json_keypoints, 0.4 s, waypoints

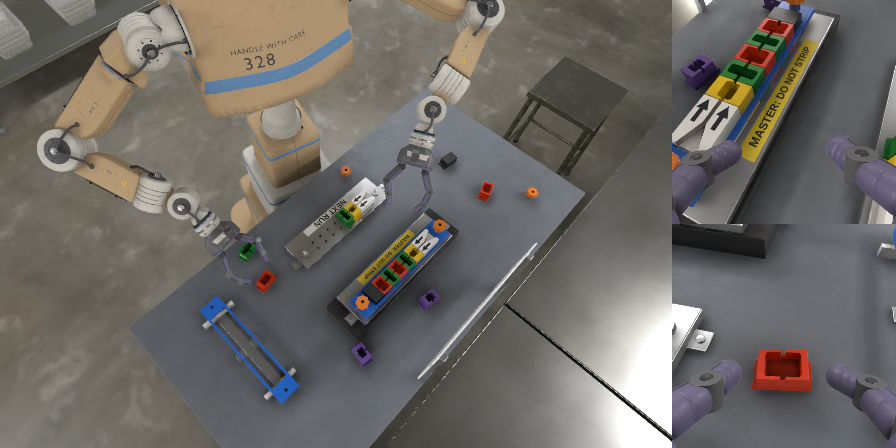R 429 -278 56, 70 34 -62, 44 -90 0, 55, tips 0 -36 146, 0 36 147. L 481 120 124, 51 -57 -65, -75 -66 0, 55, tips 0 36 146, 0 -36 146. Base. Camera 894 -313 1062, -42 24 -88, 49 87 0
{"right": {"points": [344.8, -319.7, 130.9, 412.9, -244.7, 56.4, 445.8, -312.1, 56.3], "thumb": [0.0, -36.1, 146.0], "index": [0.0, 35.6, 146.5]}, "left": {"points": [420.0, 188.3, 201.7, 452.5, 94.6, 124.4, 508.8, 144.6, 124.2], "thumb": [0.0, 36.4, 146.2], "index": [0.0, -35.5, 146.1]}, "base": [0.0, 0.0, 0.000]}

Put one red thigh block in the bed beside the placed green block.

{"right": {"points": [360.9, -313.3, 103.0, 431.3, -244.0, 28.4, 458.6, -298.4, 28.4], "thumb": [0.0, -30.1, 145.5], "index": [0.0, 28.0, 146.0]}, "left": {"points": [420.5, 189.5, 202.1, 452.2, 95.3, 124.8, 509.4, 145.4, 124.6], "index": [0.0, -35.9, 146.2]}, "base": [-0.1, 0.6, -0.001]}
